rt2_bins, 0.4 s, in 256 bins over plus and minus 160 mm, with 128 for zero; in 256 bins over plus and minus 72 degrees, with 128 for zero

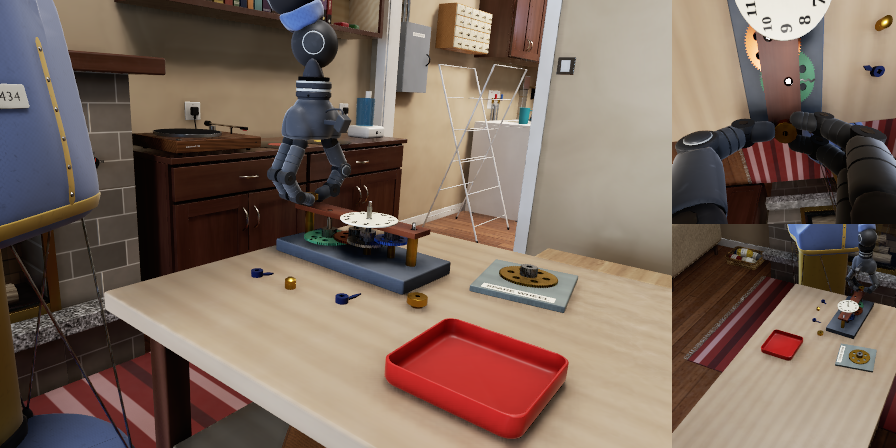R 659 39 84, 1 1 -100, -66 -75 -1, 14, tips 0 -21 158, 15 16 160, -15 16 160. Camera 845 -822 278, -15 95 -26, 98 17 4

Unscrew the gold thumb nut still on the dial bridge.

0 127 128 128 127 128 204 255 128 128 128 128 128 128 128 128 128
